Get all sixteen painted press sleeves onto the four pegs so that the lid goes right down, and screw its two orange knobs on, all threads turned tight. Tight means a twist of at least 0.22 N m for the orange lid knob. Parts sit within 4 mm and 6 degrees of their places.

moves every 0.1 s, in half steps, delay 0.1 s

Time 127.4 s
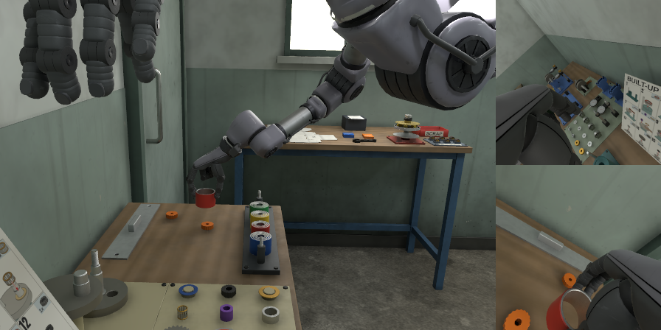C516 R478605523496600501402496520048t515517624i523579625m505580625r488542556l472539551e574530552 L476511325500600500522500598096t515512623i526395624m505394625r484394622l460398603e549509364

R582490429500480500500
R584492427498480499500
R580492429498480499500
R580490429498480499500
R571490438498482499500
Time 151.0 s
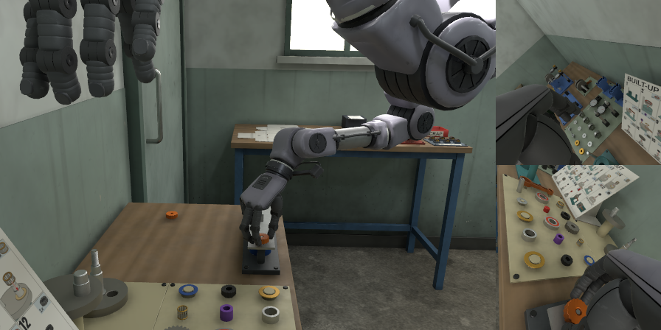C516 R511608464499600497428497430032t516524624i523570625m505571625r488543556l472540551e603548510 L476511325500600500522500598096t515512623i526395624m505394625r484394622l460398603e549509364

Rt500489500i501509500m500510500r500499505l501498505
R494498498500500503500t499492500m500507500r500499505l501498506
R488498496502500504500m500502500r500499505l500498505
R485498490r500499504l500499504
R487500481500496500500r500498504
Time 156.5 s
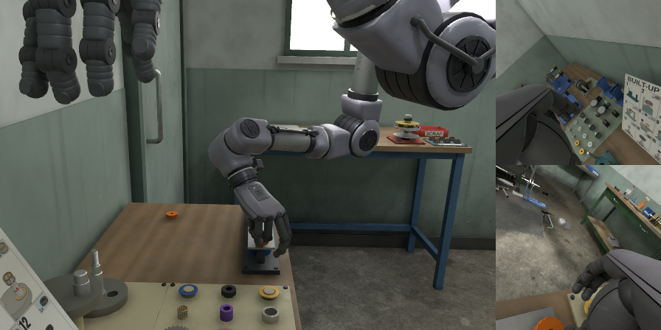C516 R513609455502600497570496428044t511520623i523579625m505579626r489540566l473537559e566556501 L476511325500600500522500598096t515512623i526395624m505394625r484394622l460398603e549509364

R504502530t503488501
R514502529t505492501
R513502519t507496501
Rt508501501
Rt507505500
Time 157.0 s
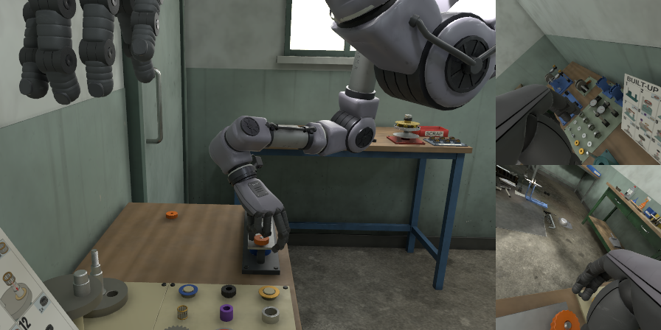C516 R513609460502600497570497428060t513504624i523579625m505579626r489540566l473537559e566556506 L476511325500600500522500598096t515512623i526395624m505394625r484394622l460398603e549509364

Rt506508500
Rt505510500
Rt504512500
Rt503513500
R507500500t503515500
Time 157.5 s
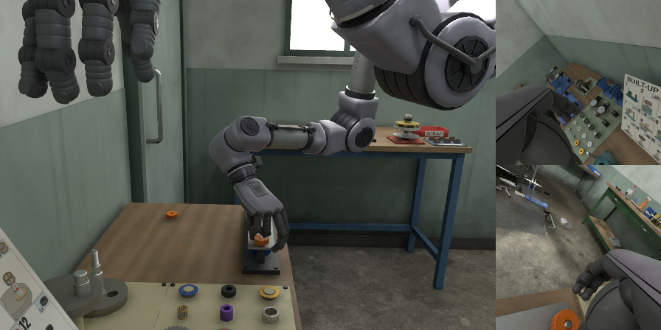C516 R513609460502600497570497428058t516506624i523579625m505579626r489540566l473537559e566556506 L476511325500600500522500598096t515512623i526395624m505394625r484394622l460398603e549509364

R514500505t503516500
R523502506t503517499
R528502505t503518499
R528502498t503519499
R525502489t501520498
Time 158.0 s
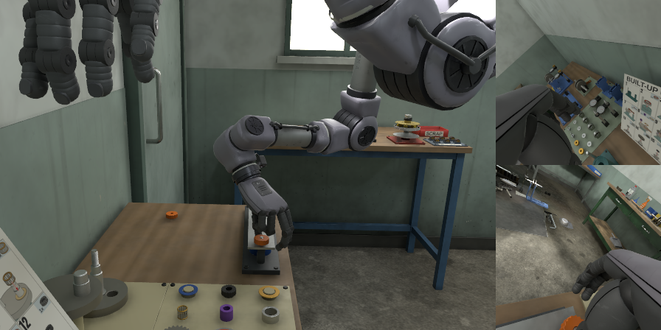C516 R517609463502600498570497428055t518509625i523579625m505579626r489540566l473537559e569555509 L476511325500600500522500598096t515512623i526395624m505394625r484394622l460398603e549509364

R523500485t500520498
R530500492t498520498
R528500505t496517498
R497500525t497499500
R462500532t498489501
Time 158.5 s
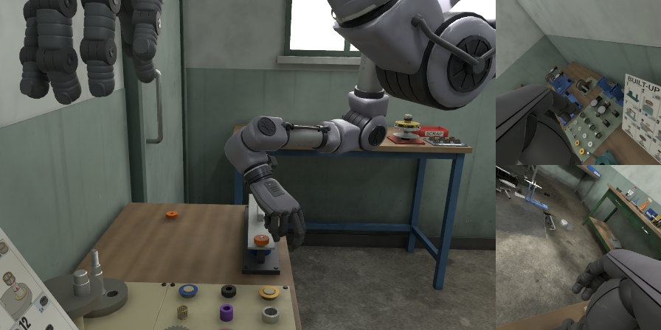C516 R521609463502600497570496428036t516528623i523579625m505579626r489540566l473537559e573554511 L476511325500600500522500598096t515512623i526395624m505394625r484394622l460398603e549509364

R444500514t499487501
R445500491t499491501
R466500486
Rt500498500
Rt500499500
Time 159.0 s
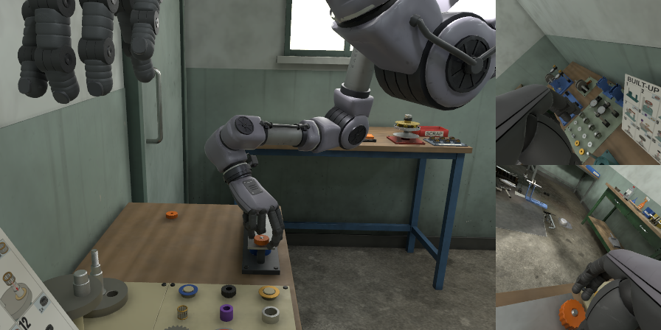C516 R511609464503600497569496428049t515515624i523579625m505579626r489540566l473537559e563554511 L476511325500600500522500598096t515512623i526395624m505394625r484394622l460398603e549509364

hold
Rt500502500i500498500m500498500
R500498500t500505500i500495500m500494500
R500496500t500505500
R500498500t500505500i500495500m500494500
R500502500t500504500i500495500m500494500
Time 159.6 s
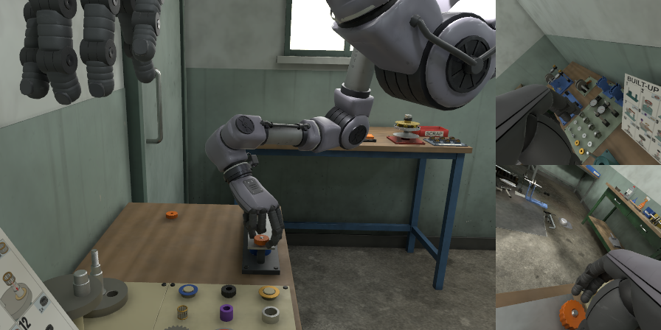C516 R511608464502600497570496428039t515519624i523574625m505573626r489540566l473537559e563554511 L476511325500600500522500598096t515512623i526395624m505394625r484394622l460398603e549509364

Rt500504500i500496500m500494500
Rt500504500i500495500m500494500
Rt500499500i500496500m500494500
Ri500496500m500494500
Ri500495500m500499499
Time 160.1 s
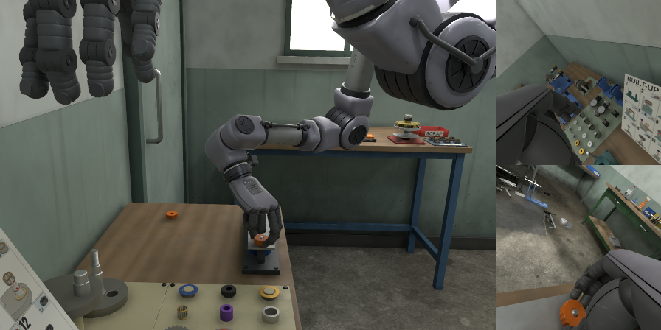C516 R511609464502600497570496428031t515521625i522567625m505565626r489540566l473537559e563554511 L476511325500600500522500598096t515512623i526395624m505394625r484394622l460398603e549509364

hold
Rt500502500i500500499m500498499
Rt501517497i499493498m500490497r500501499l500500499
Rt503529492i499487496m500485494r500500497l500500497
Rt503529491i499486496m500485494
R500500500500508500500t503530490i499485495m500484493r500500497l500500497
R500500500500516500500t503530490i499484495m500483493r500500497l500500498
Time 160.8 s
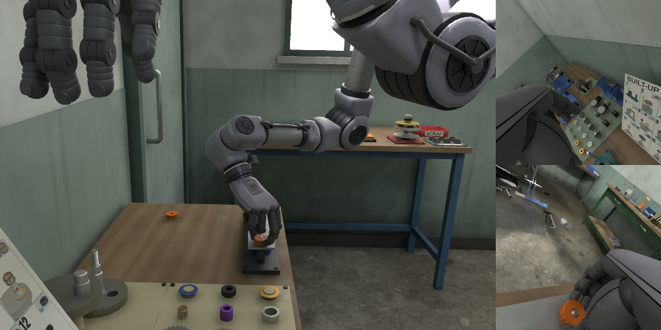C516 R511609464502600497569496428026t515523624i522565625m505563625r489540563l473537557e564554512 L476511325500600500522500598096t515512623i526395624m505394625r484394622l460398603e549509364

R500500500500522500500t504532489i499483494m500482492r500500497l500500498
R500500500500526500500t506536486i498482493m500480490r500500497l500500498
R498500499500530500500t507540483i498480492m500478489r500501497l500501498
R497500500500532500500t508540484l500501498
R499500502500534500500r500501498l500501498
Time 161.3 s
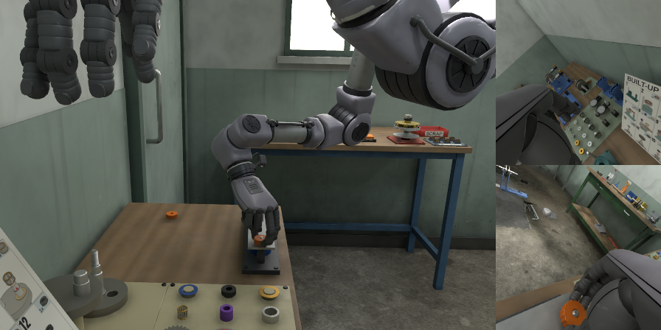C516 R511609464502600497548496412025t512523624i522564625m505564626r488541558l473538553e568552518 L476511325500600500522500598096t515512623i526395624m505394625r484394622l460398603e549509364

R499500502499536502500r500501498
R499500502499540502500
R497500500500540500500t510540484r500501499l500501499
R497500500500542500500
R499500502502544501500t512540484r500501500l500501499
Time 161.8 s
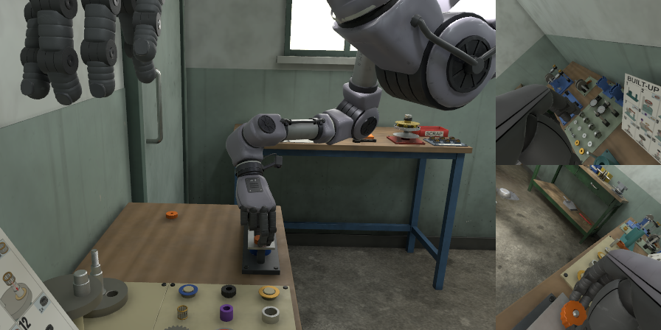C516 R511609464501600496518496402025t510523624i522564625m505564626r488542556l472539551e575550524 L476511325500600500522500598096t515512623i526395624m505394625r484394622l460398603e549509364

R499500502502546501500
R498500503500544500500
R498500503499528502500t514540483i498481493
hold
hold
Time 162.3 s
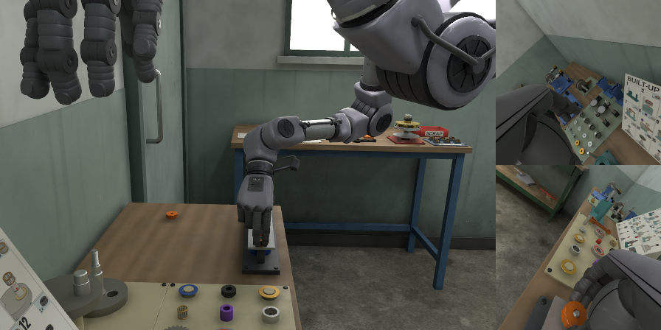C516 R511609464499600496486496401025t509524624i522563625m505564626r488543556l472540551e583549525 L476511325500600500522500598096t515512623i526395624m505394625r484394622l460398603e549509364

Rt516540483m500477488
R499500502501504498500
R499500502501510498500
R500500503502516501500
R500500503502520501500
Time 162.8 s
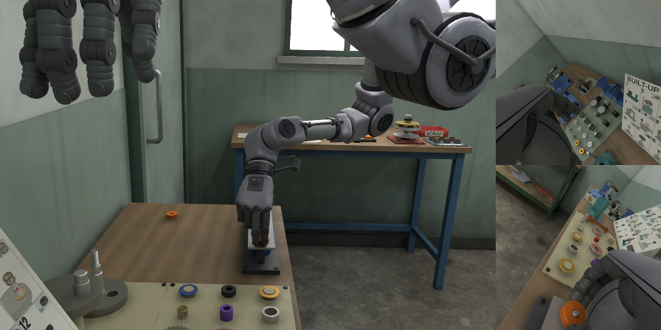C516 R511609464500600496483496402025t511524624i522564625m505564626r488543556l472540551e585549524 L476511325500600500522500598096t515512623i526395624m505394625r484394622l460398603e549509364

R500500503500520500500t516540483
R500500503500514500500
R500500503
hold
hold
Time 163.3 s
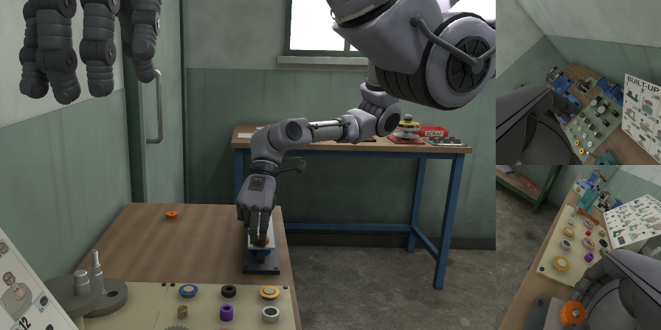C516 R511609464499600496473496404025t513523624i522564625m505564626r488543556l472540551e587549523 L476511325500600500522500598096t515512623i526395624m505394625r484394622l460398603e549509364

R500498503t508521494i499490497m500488495
Rt499500500i500499500m500499500
Rt500499500i500501500m500501500
hold
Rt502500500i500500499
Rt501499500i500500499m500500499
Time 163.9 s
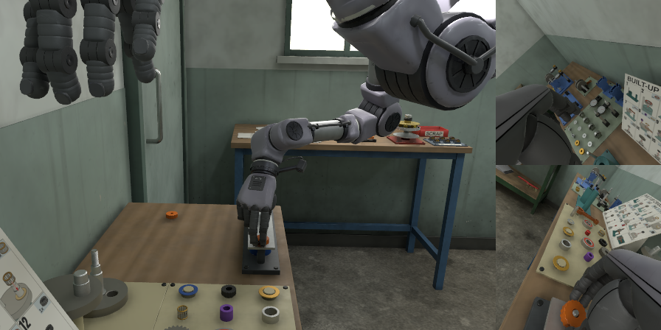C516 R511608464499600497472496404030t512521624i522567625m505567626r488543556l472540551e588548523 L476511325500600500522500598096t515512623i526395624m505394625r484394622l460398603e549509364

Rt501496500i500504500m500504499
Rt501495500i501509500m500509499r500498504l500499504
Rt502494500i501512500m500511499r500499505l500499505
Rt502497500i501507500m500507500r500499505l500499505
Rt501499500i500502500r500499505l500499505
R500498500r500499505
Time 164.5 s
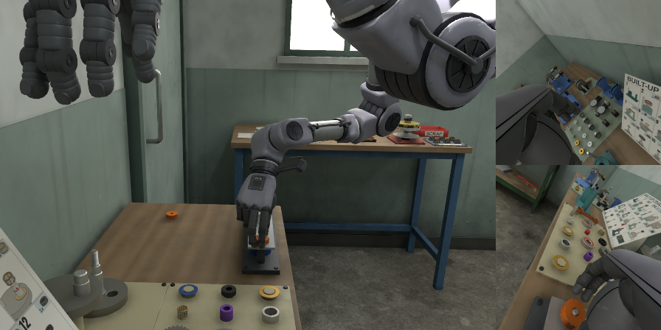C516 R511608464499600497472496404048t515515624i523578625m505578625r488541561l473539556e588548523 L476511325500600500522500598096t515512623i526395624m505394625r484394622l460398603e549509364

R500488500t500501500m500499500l500499503
R499478502500502500500
R488478514500508500500
R474484526500514500500
R458496546500524500500
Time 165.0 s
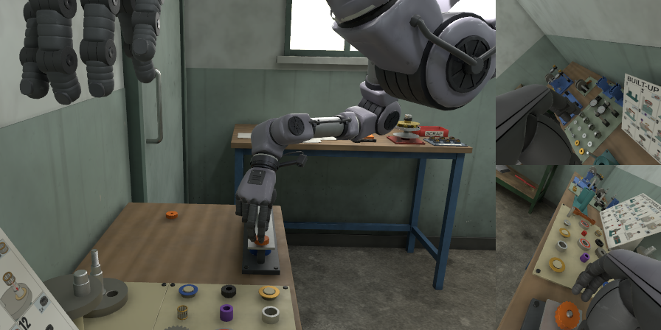C516 R508604467499600497466497406046t515516624i523577625m505577625r489540566l473537560e586546529 L476511325500600500522500598096t515512623i526395624m505394625r484394622l460398603e549509364

R444506561500534500500
R439512569500538500500
R438514567500538500500
R438514567500538500500
R437514568500538503500
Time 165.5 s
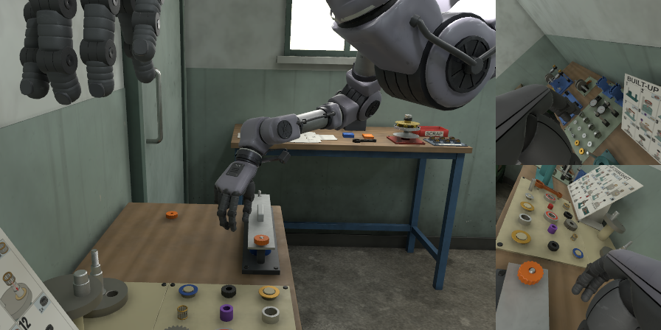C516 R494607483499600497440497420046t515516624i523577625m505577625r489540566l473537560e576539542 L476511325500600500522500598096t515512623i526395624m505394625r484394622l460398603e549509364

R437514568500538503500
R437514568502538501500
R438514567502538501500
R438514567502538501500
R437516568502538501500
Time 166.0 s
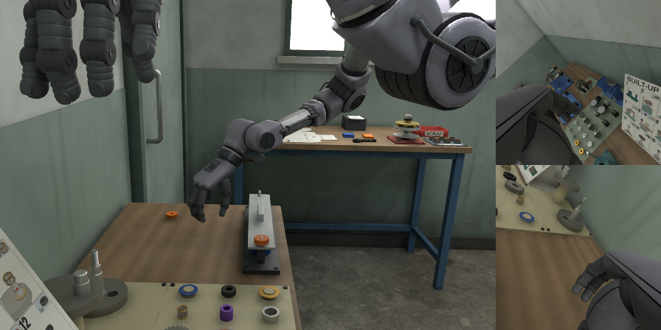C516 R477610501498600498416497446046t515516624i523577625m505577625r489540566l473537560e568536546 L476511325500600500522500598096t515512623i526395624m505394625r484394622l460398603e549509364

R437516568502538501500
R437514568502538501500
R438514567502538501500
R439514565502538501500
R442514562502536501500
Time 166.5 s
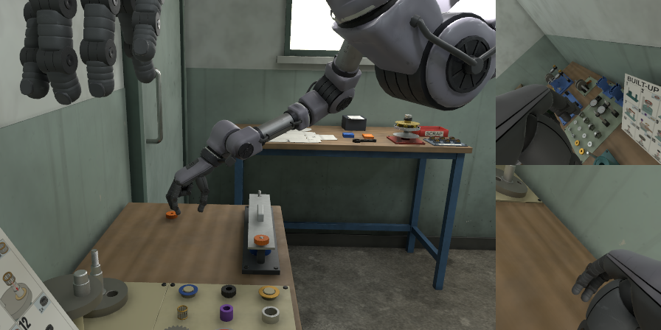C516 R460614519497600499403497478046t515516624i523577625m505577625r489540566l473537560e558538543 L476511325500600500522500598096t515512623i526395624m505394625r484394622l460398603e549509364

R450512553502530501500
R461510541502524501500
R476508527502516501500
R486506517500510500500
R494504508
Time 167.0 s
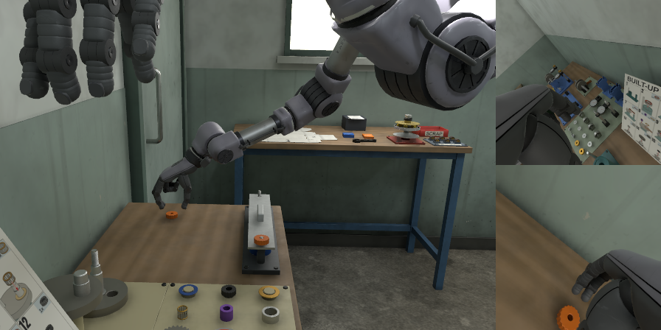C516 R449616531496600500400496500046t515516624i523577625m505577625r489540566l473537560e551539538 L476511325500600500522500598096t515512623i526395624m505394625r484394622l460398603e549509364

R496500502
hold
hold
R503516500t500502500i500499500m500498500
R503530500502502501500
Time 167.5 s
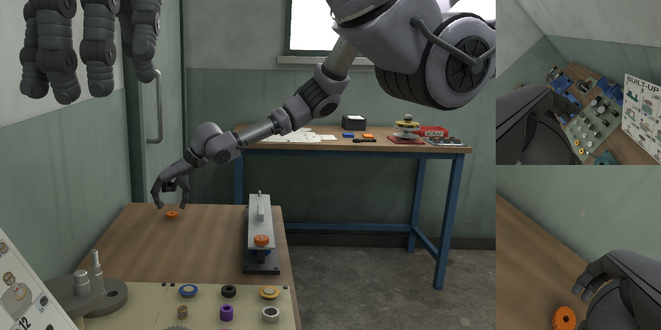C516 R449618532497600500400497501045t515517624i523577625m505577625r489540566l473537560e550540537 L476511325500600500522500598096t515512623i526395624m505394625r484394622l460398603e549509364

R501530498t501511499i500495500m500495499r500500499l500500499
R498524499500500500500t500502500i500498500m500497500r500500501l500501500
R499516502t500503500i500496500m500495500l500500501
R499508502t500502500i500496500m500496500l500500501
R500504500t500503500m500495500
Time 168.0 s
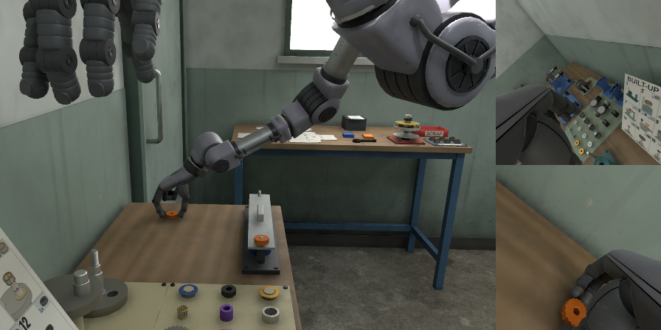C516 R449623532496600500400496502033t515523624i523572625m505570625r489540566l473538560e549542533 L476511325500600500522500598096t515512623i526395624m505394625r484394622l460398603e549509364

Rt500503500i500496500m500495500
Rt500498500i500496500m500501500
Ri500496500m500501500
Ri500498500
Rt501512498i500497499m500494498r500500498l500500498
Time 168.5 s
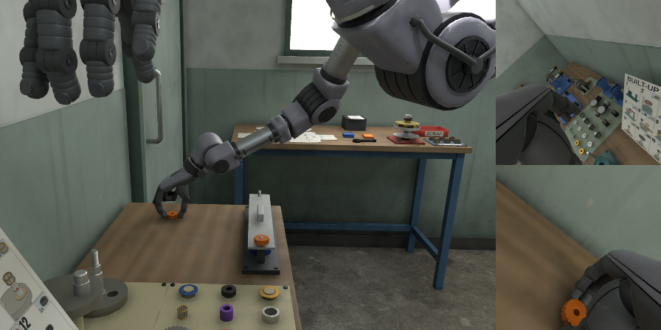C516 R449623532496600500400496502032t515521624i522567625m505569625r489540567l473538560e549543533 L476511325500600500522500598096t515512623i526395624m505394625r484394622l460398603e549509364

Rt502521495i500494498m500489497r500500497
Rt501514497i500496499m500494498r500500497l500500497
Rt501514497i499493499m500493498r500500497
Rt501516496i499491498m500491497r500500497l500500498
R500498500t501518495r500500497l500500498
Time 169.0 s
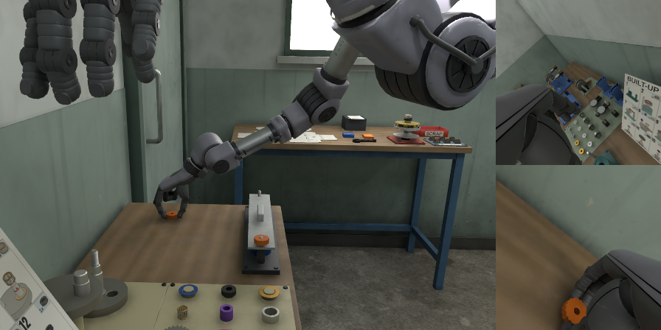C516 R449623531496600500400496502027t515525624i522567625m505567625r489541561l473538556e549543533 L476511325500600500522500598096t515512623i526395624m505394625r484394622l460398603e549509364

R500490500t501519495i499490497m500490497r500500497l500500498
R502476501t501520495r500501497l500500498
R508454503m500489496l500501498
R521440505500502500500t502521494i499490497r500501497l500501498
R547450509500514500500t503523493i499489497m500488496r500501498l500501498
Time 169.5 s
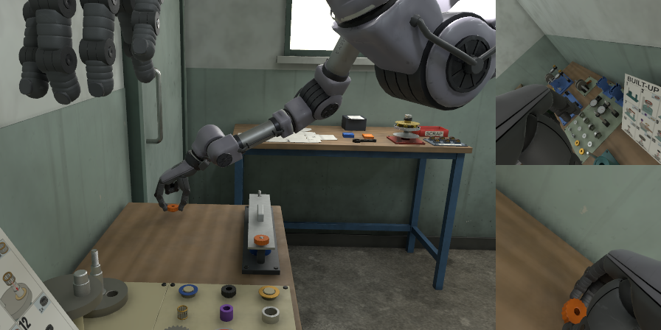C516 R452613532496600501400496504027t515525624i522567625m505567625r488542557l473539553e553538541 L476511325500600500522500598096t515512623i526395624m505394625r484394622l460398603e549509364

R571470511500528500500t503525492i499488497m500487495l500501498
R590482515498536499500t503528490i499487496m500486494r500501499
R599482516498536499500t503528491l500501499
R604482520500536500500i499486496
R605484521500538500500
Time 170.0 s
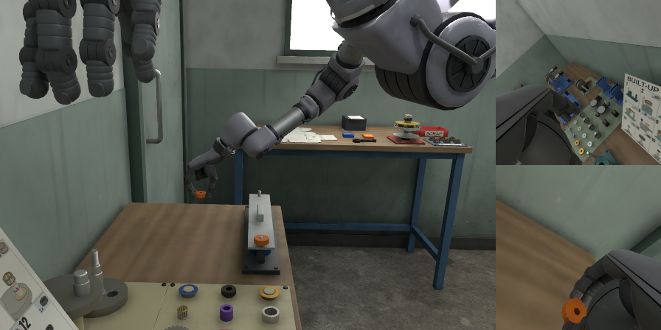C516 R475608536497600502405496532026t515525624i522567625m505567625r488543556l472540551e569526556 L476511325500600500522500598096t515512623i526395624m505394625r484394622l460398603e549509364

R605484518500538500500
R604482520500536500500
R601484520498534499500
R597484519500534497500
R584486516501530498500
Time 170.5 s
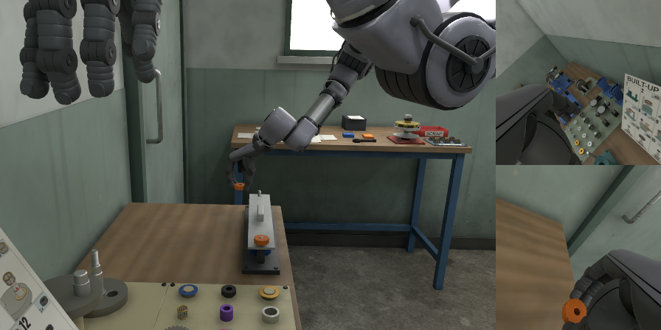C516 R502603541497600502421496562026t515525624i522567625m505567625r488543556l472540551e582513564 L476511325500600500522500598096t515512623i526395624m505394625r484394622l460398603e549509364

R568490511501524498500
R546494508500516500500
R527496507500510500500
R514498505
hold
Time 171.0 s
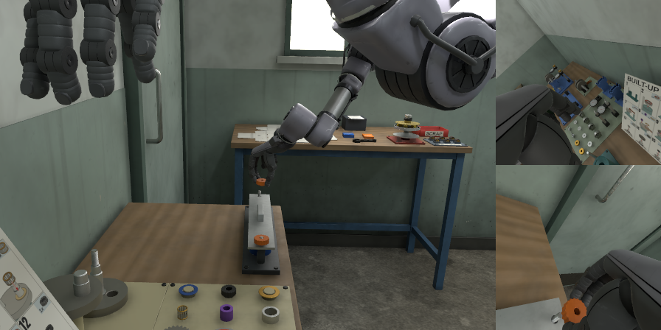C516 R514601543497600503431496572026t515525624i522567625m505567625r488543556l472540551e588508565 L476511325500600500522500598096t515512623i526395624m505394625r484394622l460398603e549509364

hold
hold
R492504494500500497500
R487508491t504528491
R487512491
R493514495
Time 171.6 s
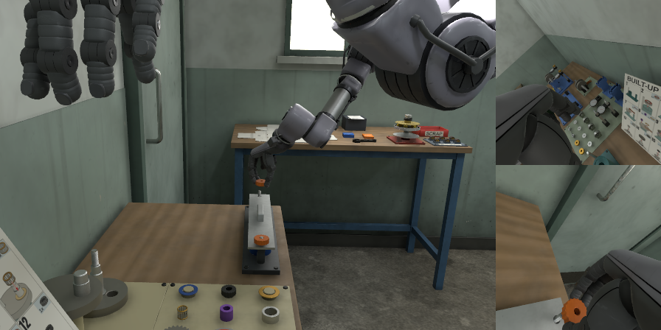C516 R512602542498600503431497572026t515525624i522567625m505566625r488543556l472540551e588513563 L476511325500600500522500598096t515512623i526395624m505394625r484394622l460398603e549509364

R497512498
R498510499
R500508500
R500508500
R500510500
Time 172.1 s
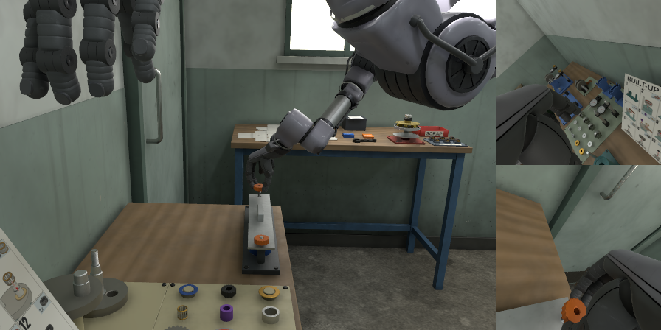C516 R512605541498600503431497572026t515525624i522567625m505566625r488543556l472540551e590517560 L476511325500600500522500598096t515512623i526395624m505394625r484394622l460398603e549509364

R500508500
R500506500
R500502500
hold
hold
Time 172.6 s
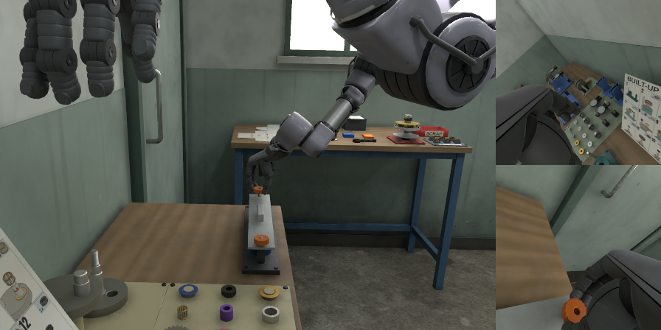C516 R511607542498600503431497572026t515525624i522567625m505566625r488543556l472540551e591518559 L476511325500600500522500598096t515512623i526395624m505394625r484394622l460398603e549509364

R500506500
R500510500
R500510500
R500506500500504500500
R500504500500528500500
R500504500500556500500
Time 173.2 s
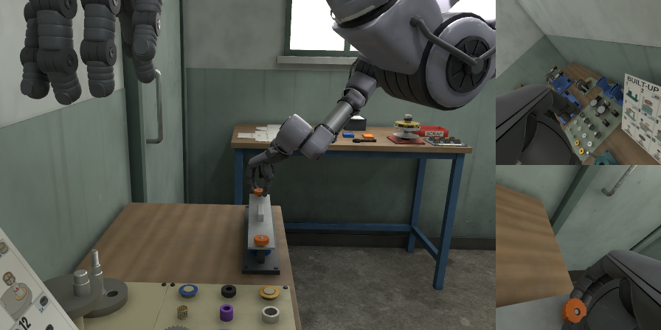C516 R512608542498600503433497574026t515525624i522567625m505566625r488543556l472540551e592522556 L476511325500600500522500598096t515512623i526395624m505394625r484394622l460398603e549509364

R500502500500580500500
R499502502500590500500
R500504500500596500500
R500502500501594498500
R500502500501584498500
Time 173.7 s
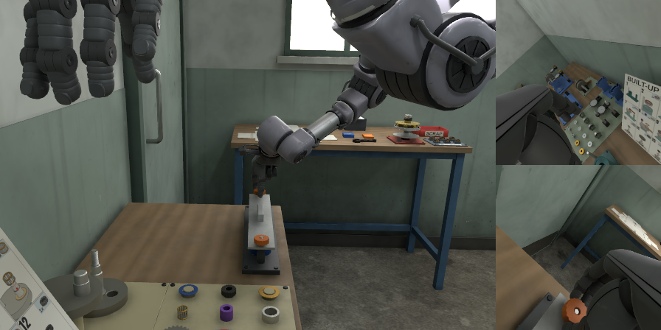C516 R512608542499600503504497600026t515525624i522567625m505566625r488543556l472540551e581536545 L476511325500600500522500598096t515512623i526395624m505394625r484394622l460398603e549509364

R500502500501568498500t503521494i499490497m500490497
R500500500501540498500t501507498i500496499m500496499
R500500500501516498500t500499500i500501500m500500499
Rm500500499
Ri500501500m500501500
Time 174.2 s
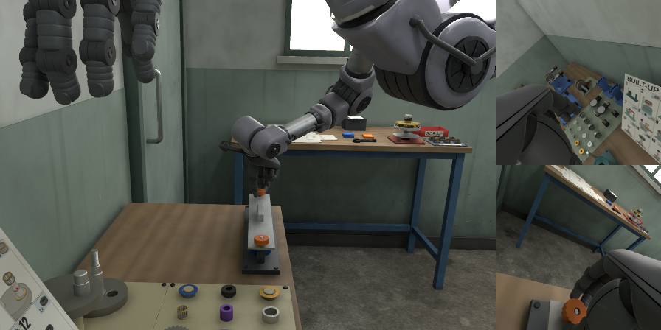C516 R512608542501600503544496590029t515524624i522568625m505568625r488543556l472540551e573538544 L476511325500600500522500598096t515512623i526395624m505394625r484394622l460398603e549509364

Rt501500500
Rt500498500i500503500m500502500
Rt500494500i501507500m500507500r500499503l500499502
R502500501t500491500i501510500m500510500r500499505l500499504
R503498502r500499505l500499504
R507498505r500499505l500499505
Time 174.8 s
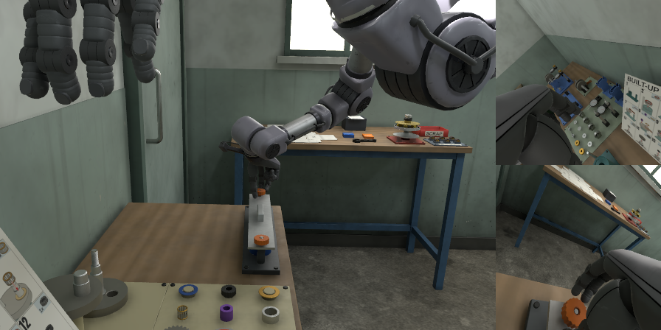C516 R512608542502600503544496590048t515515624i523578625m505578625r488542560l473539555e574538544 L476511325500600500522500598096t515512623i526395624m505394625r484394622l460398603e549509364

R509498511t500499500r500499505l500499504
R505500521500498500500r500499504l500499503
R494500530500488500500
R487500535500478500500l500500501
R487500535500474500500t502505500
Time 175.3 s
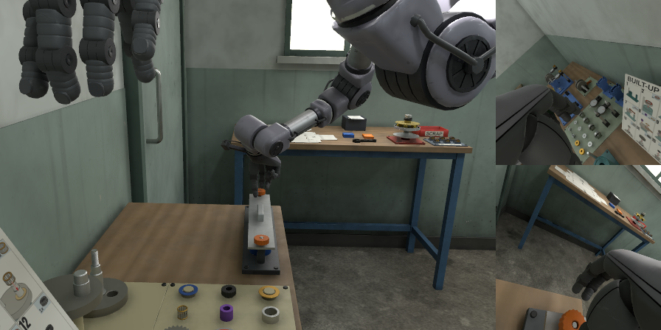C516 R511608547501600503536497593057t513507624i523579625m505579625r489540565l473538559e574533550 L476511325500600500522500598096t515512623i526395624m505394625r484394622l460398603e549509364

R497500532501474498500t502509500r500500501
R509500526501474498500t501513500
R518502520501472498500t498515500
R528502512501472498500t495515499
R535502503501472498500t491512499
